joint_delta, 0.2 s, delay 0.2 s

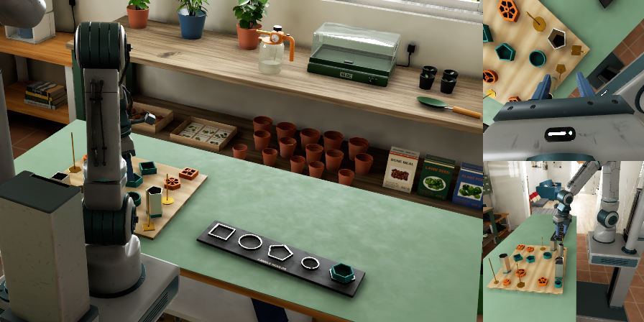R joints -25 3 6 134 -13 42 85, 361 144 178, 10 -10 -99, -70 -72 1, 51. Torso joints 521. Base. Camera -868 -679 1047, 81 32 -49, 40 -91 6

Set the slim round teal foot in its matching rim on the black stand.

R401565562394474568688500 B500500500
